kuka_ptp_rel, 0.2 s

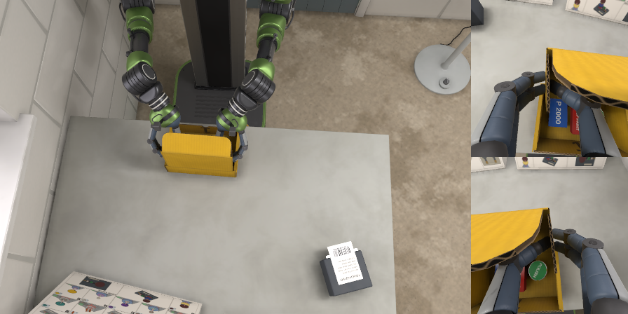R joints -11 -9 119 34 -64 84, 550 -99 161, 70 -3 -71, -4 -100 1, 0, tips 0 -4 140, 12 10 144, -12 11 144. L joints -9 -8 118 38 -67 80, 555 100 161, 70 -1 -71, -1 -100 0, 0, tips 0 4 140, 12 -12 145, -12 -11 145. Torso joints 750. Base. Camera 967 145 1435, -31 -2 -95, -5 100 -1

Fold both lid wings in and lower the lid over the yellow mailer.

R: PTP_REL {A1 -1.29, A2 -2.53, A3 1.62, A4 -0.85, A5 2.57, A6 0.05}
L: PTP_REL {A1 -0.33, A2 -2.21, A3 1.27, A4 0.73, A5 1.63, A6 -1.99}
